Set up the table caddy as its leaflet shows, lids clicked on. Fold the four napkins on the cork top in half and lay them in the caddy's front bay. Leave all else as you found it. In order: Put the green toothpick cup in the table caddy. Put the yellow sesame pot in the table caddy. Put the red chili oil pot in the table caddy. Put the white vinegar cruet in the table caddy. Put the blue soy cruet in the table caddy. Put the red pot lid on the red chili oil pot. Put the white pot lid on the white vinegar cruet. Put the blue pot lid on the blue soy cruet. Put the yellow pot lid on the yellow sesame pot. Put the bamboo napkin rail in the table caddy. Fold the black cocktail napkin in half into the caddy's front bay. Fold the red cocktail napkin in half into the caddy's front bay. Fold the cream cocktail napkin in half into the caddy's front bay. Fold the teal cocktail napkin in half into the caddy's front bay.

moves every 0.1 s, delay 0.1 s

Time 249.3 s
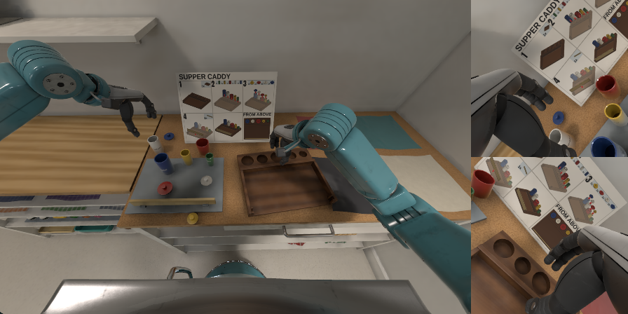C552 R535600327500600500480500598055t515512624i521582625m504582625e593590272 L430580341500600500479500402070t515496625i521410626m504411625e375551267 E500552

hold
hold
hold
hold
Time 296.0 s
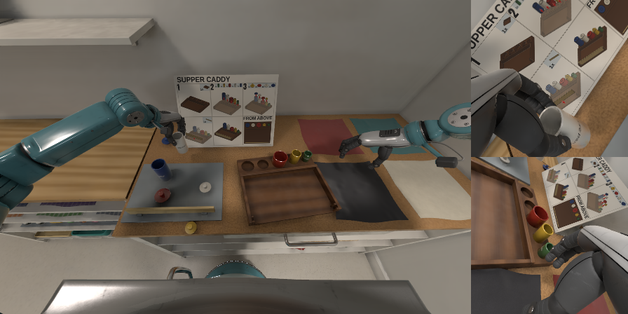C552 R599604323500600500418501558069t515505624i521588625m504588625e633544243 L451606351500600500471500404037t515481625i521428626m504429626e390565279 E500552

L545500493500501500500
L544499493
L544499493500501500500
L545500494500501500500e529503517
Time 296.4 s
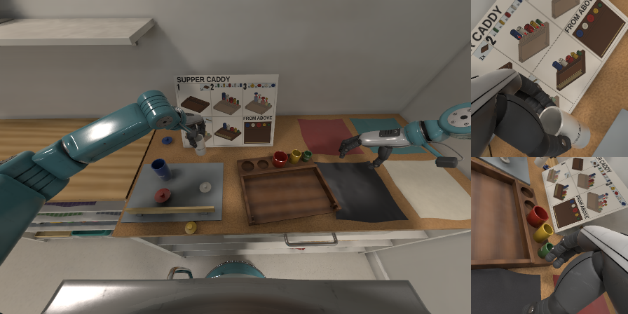C552 R599604323500600500418501558069t515505624i521588625m504588625e633544243 L467606349500600500470500405037t515481625i521428626m504429626e398568284 E500552

L545500494500501500500e531502516
L544499494500501500500e532502514
L544500493500501500500e534503513
L545500493500501500500e535502512
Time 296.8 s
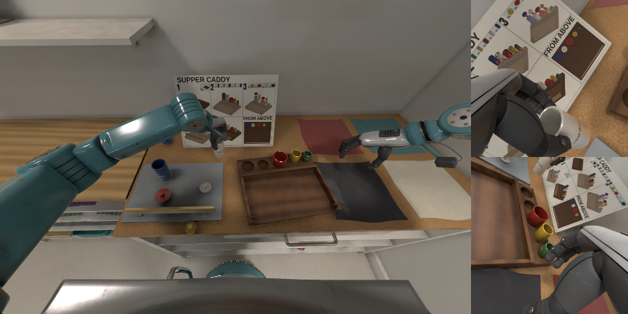C552 R599605323500600500418501558069t515505624i521588625m504588625e633544243 L486606346499600500469500405037t515481625i521428626m504429626e411570291 E500552

L545500494
L545499494500501499500
L545500493500502499500
L544499493
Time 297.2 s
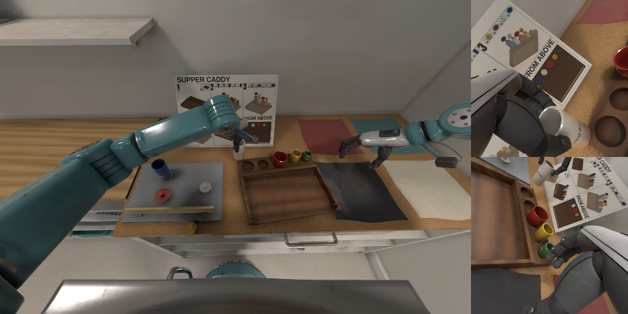C552 R599605323500600500418501558069t515505624i521588625m504588625e633544243 L506606343500600500467500406037t515481625i521428626m504429626e427570295 E500552

L543500493501501500500
L540502494501501500500
L535506495500501500500t500485497i500510498e531496500
L523512497e519494501
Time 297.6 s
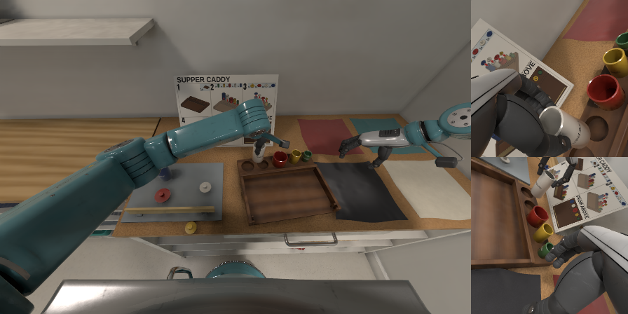C552 R599605323500600500418501558069t515505624i521588625m504588625e633544243 L523607340500600500466500406037t515481625i521428626m504429626e443570296 E500552

L511516499e507496501
R500500500 L503514500e501500500
L500509500e499502499
L500505499
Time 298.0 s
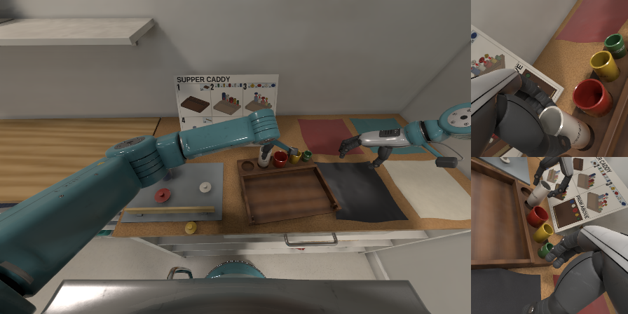C552 R599605323500600500418500558069t515505624i521588625m504588625e633544243 L528613340500600500465500406037t515481625i521428626m504429626e449569296 E500552

hold
hold
hold
L500500501500500502500
L501501501500500503500e505492503
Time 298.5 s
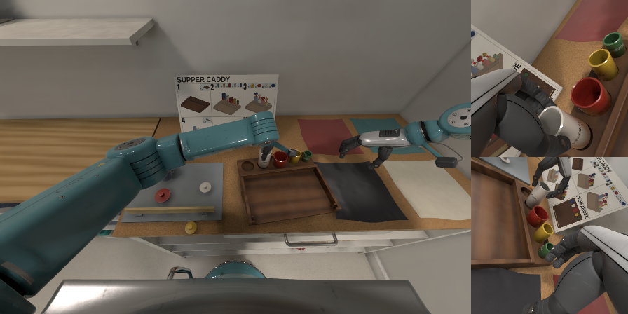C552 R599605323500600500418500558069t515505624i521588625m504588625e633544243 L528614340499600500465500406037t515481625i521428626m504429626e449569296 E500552

L502502500e503491503
L500503501e500493503
L500504500e499495502
L500504500e499495502
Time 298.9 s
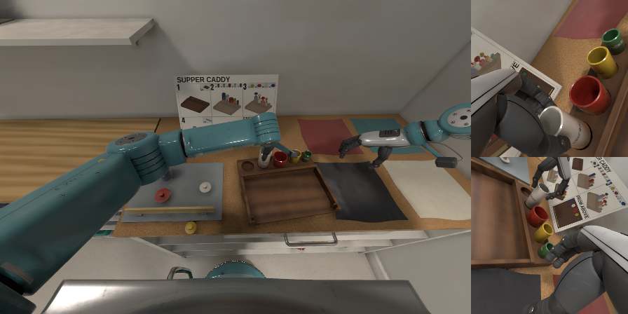C552 R599605323500600500418500558069t515505624i521588625m504588625e633544243 L528615340497600500465499406037t515481625i521428626m504429626e450566297 E500552

L500504500e500496501
L499505500e500497501
L500506500e500499501
L500506500
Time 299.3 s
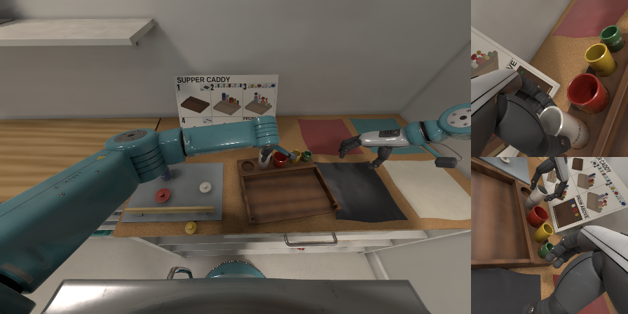C552 R599605323500600500418500558069t515505624i521588625m504588625e633544243 L528617340497600500465499406037t515481625i521428626m504429626e450565297 E500552

L500505500
L500504500
L500504500
hold
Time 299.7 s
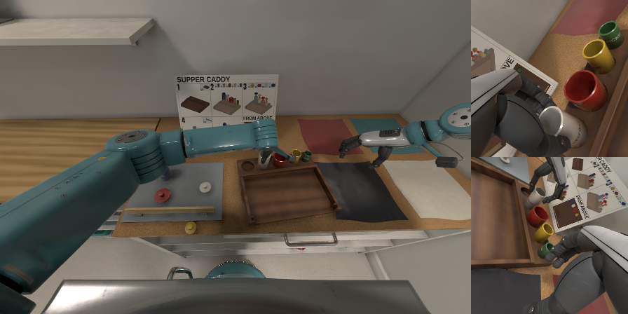C552 R599605323500600500418500558069t515505624i521588625m504588625e633544243 L528619340497600500465499406037t515481625i521428626m504429626e450565297 E500552

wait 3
Lt501493499i500505499m500503499
Lt501500500i500501500m500501500
Lt500501500i500499500m500499500
Lt500501500i500498500m500498500
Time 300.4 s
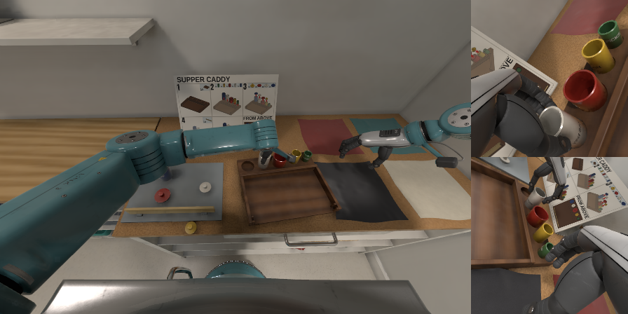C552 R599605323500600500418500558069t515505624i521588625m504588625e633544243 L528620340497600500465499406039t515482625i521428626m504429626e450566297 E500552

Lt500501500i500497500m500497500
Lt500502500i500497500m500497500
Lt500507500i500492500m500491500
Lt500507500i500491500m500490500
Lt500505500
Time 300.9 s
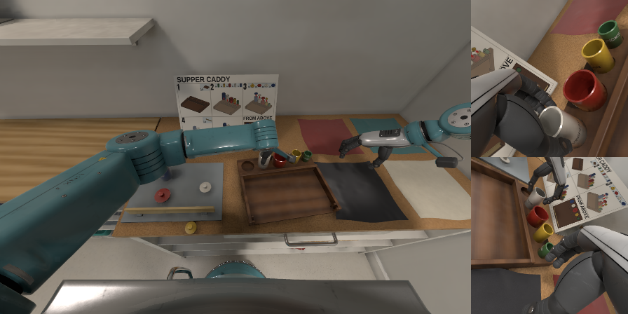C552 R599605323500600500418500558069t515505624i521588625m504588625e633544243 L528620340497600500465499406047t515485625i521423626m504424626e450566297 E500552

Li500497500
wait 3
Lm500501500
hold
hold
L500496500t500503500i500496500m500496500
L500490500
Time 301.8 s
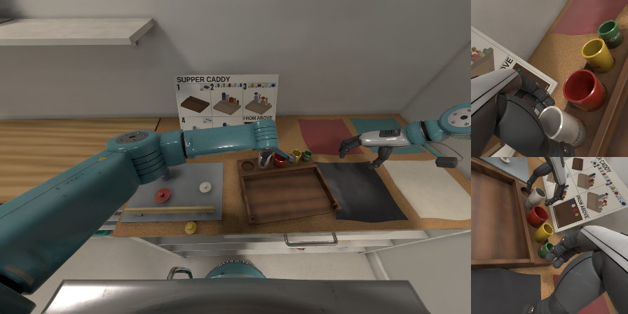C552 R599605323500600500418500558069t515505624i521588625m504588625e633544243 L528620340497600500465499406059t515490625i521416626m504417626e450566297 E500552

L500483500
L498478500
L493473499
L486472499
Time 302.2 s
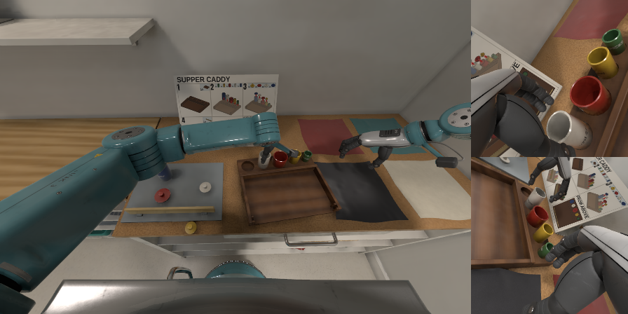C552 R599605323500600500418500558069t515505624i521588625m504588625e633544243 L528613340497600500465499406065t515493625i521413626m504413626e449563298 E500552

L473479497e472489505
L462490496500499500500
L456497495
L456499494499499500500
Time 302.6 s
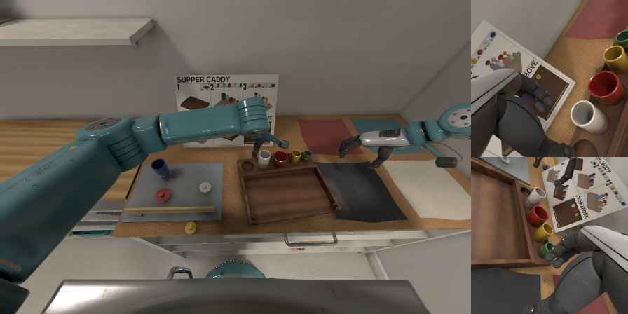C552 R599605323500600500418500558069t515505624i521588625m504588625e633544243 L517605339497600501466500406065t515493625i521413626m504413626e438559300 E500552

L456499495499498500500
L456500495e457498491
L456500495e457496488
L456499495500499500500e458497485
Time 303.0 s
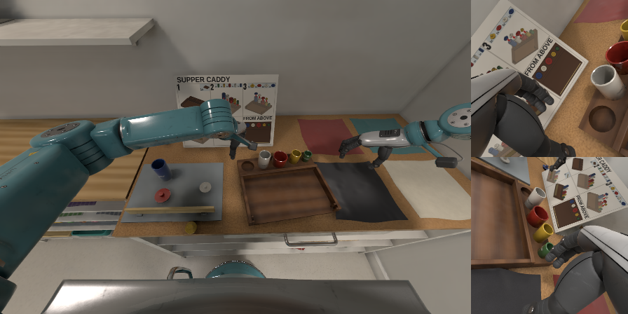C552 R599605323500600500418500558069t515505624i521588625m504588625e633544243 L498604337498600500468500405065t515493625i521413626m504413626e419560297 E500552

L456499494e459497483
L456499495499499500500
L456499495499499500500
L456499495500498500500
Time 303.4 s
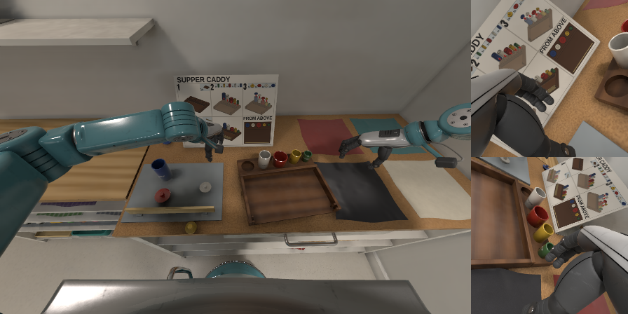C552 R599605323500600500418500558069t515505624i521588625m504588625e633544243 L479604334498600500469500405065t515493625i521413626m504413626e402559290 E500552

L455500495
L456500495499499499500
L456499495499499499500
L456499495500499500500e470487469
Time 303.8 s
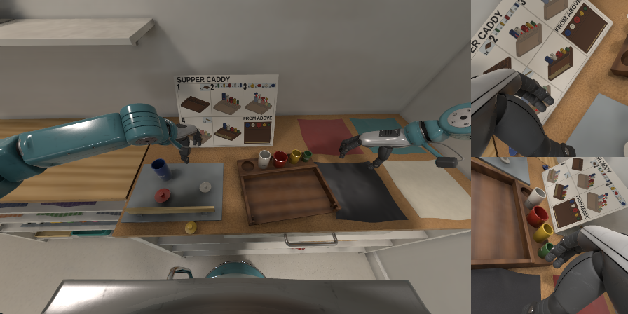C552 R599605323500600500418500558069t515505624i521588625m504588625e633544243 L458603332500600500471500404065t515493625i521413626m504413626e383556275 E500552

L456499495500499500500
L457500495500499500500
L460503495500499500500
L466507496500499500500
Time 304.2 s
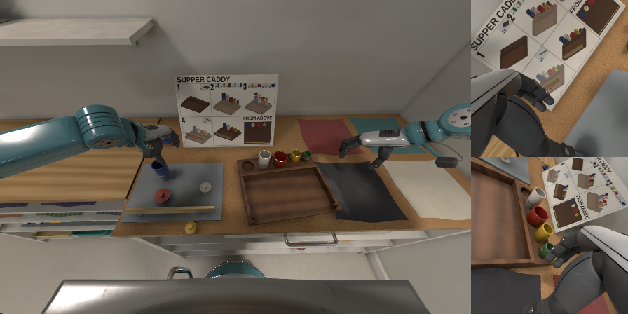C552 R599605323500600500418500558069t515505624i521588625m504588625e633544243 L442603330500600500472500404065t515493625i521413626m504413626e374552265 E500552

L476512498
L486516499
L493514500
L496510500
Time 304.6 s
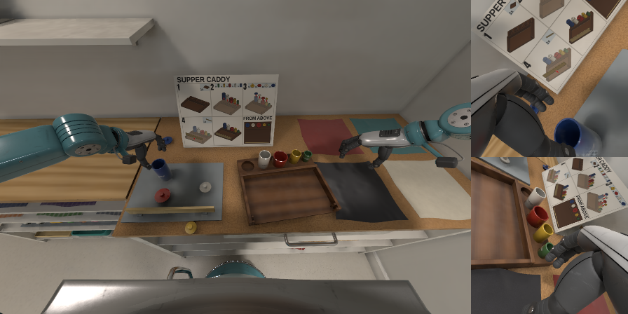C552 R599605323500600500418500558069t515505624i521588625m504588625e633544243 L431608329500600500473500404065t515493625i521413626m504413626e370551257 E500552

L498505500
hold
hold
L501508500
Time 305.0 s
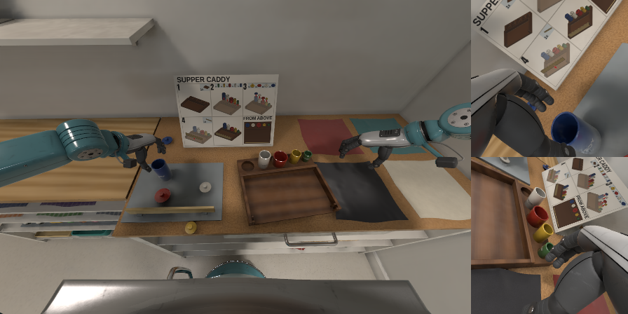C552 R599605323500600500418500558069t515505624i521588625m504588625e633544243 L430610329500600500473500404065t515493625i521413626m504413626e370551256 E500552

L501517500
L501522500
L501520500499499500500
L500512499
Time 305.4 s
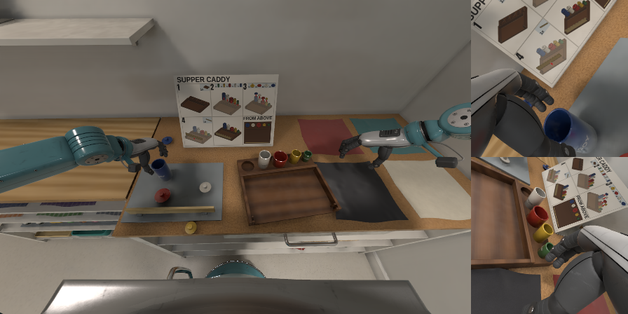C552 R599605323500600500418500558069t515505624i521588625m504588625e633544243 L430616329500600500473500404065t515493625i521413626m504413626e371554257 E500552

hold
hold
L500500500
hold
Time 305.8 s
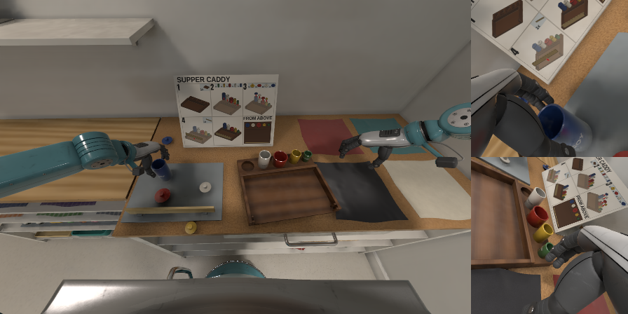C552 R599605323500600500418500558069t515505624i521588625m504588625e633544243 L430619329500600499474499403065t515493625i521413626m504413626e371555257 E500552

Lt500496500i500503500m500505500
hold
Lm500505500
Lt500497500i500503500m500506500
Lt500497500i500503500m500506500
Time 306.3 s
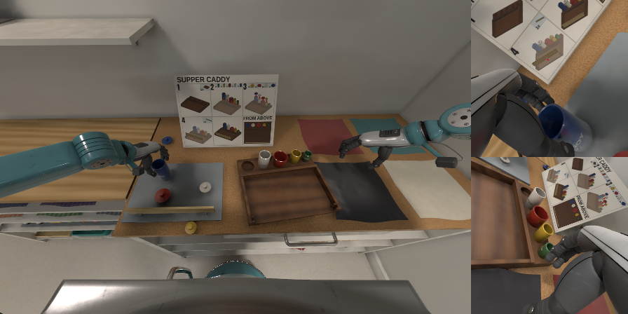C552 R599605323500600500418500558069t515505624i521588625m504588625e633544243 L430619329500600499474499403057t515489625i521416626m504419626e371555257 E500552

Lt500497500i500504500m500506500
Lt500497500i500504500m500506500
Lt500496500i500504500m500506500
Lt500496500i500505500m500501500
